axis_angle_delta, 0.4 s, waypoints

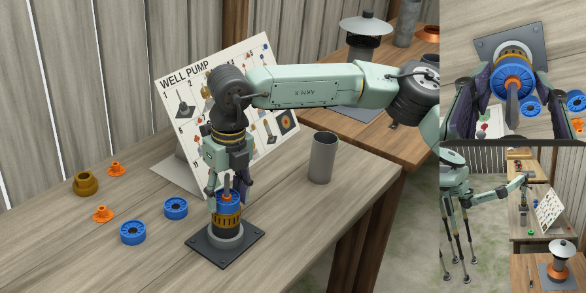R 739 261 115, 0 0 -100, 11 99 0, 57. Base. Camera 184 761 740, 63 -54 -56, -65 -76 2

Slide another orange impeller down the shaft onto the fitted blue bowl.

position: 0.0 0.0 1.5; rotation: 0.89 0.08 -0.45 0.1; gripper: 6.8
